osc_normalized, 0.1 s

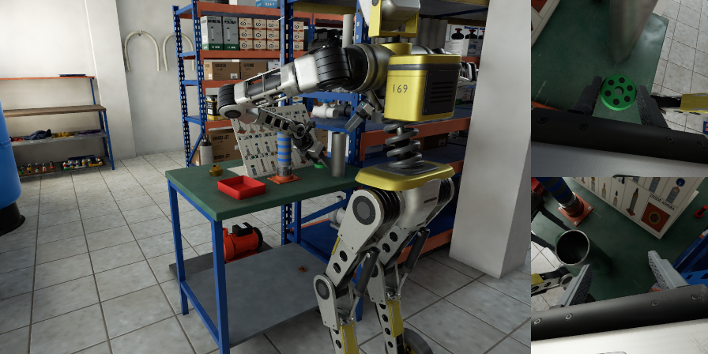R 396 -210 186, 37 50 -78, 80 -60 0, 82. L 345 -16 76, 11 -70 -71, -99 -15 0, 52. Base. Camera -651 853 426, 81 -50 -30, -53 -85 -2

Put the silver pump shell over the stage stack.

[-0.019, 0.041, 0.010, -0.069, 0.037, 0.183, -0.57, 0.022, 0.022, 0.132, 0.000, -0.001, 0.019, 0.11, 0.000, 0.000, 0.000]
